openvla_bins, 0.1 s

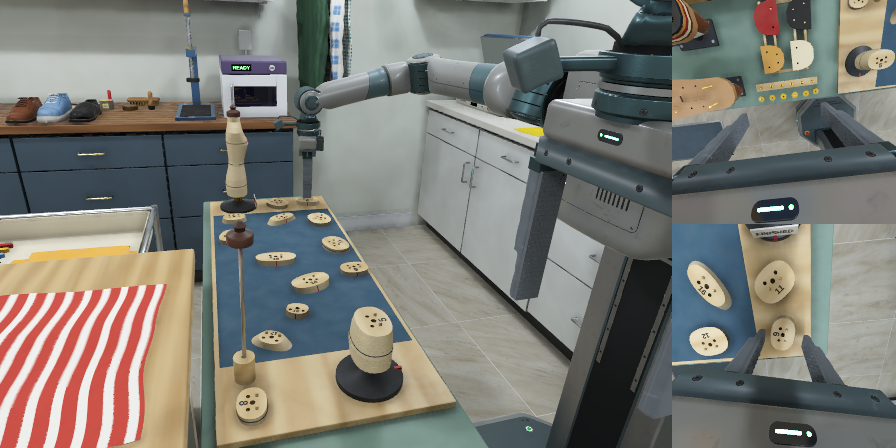R -85 -102 1364, -4 92 40, -2 -40 92, 65. L 190 83 354, -3 92 40, -27 -39 88, 128. Base. Camera 509, 3 -92 -40

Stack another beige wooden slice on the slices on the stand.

128 133 130 128 128 128 130 128 128 128 128 128 128 255 128 128 128
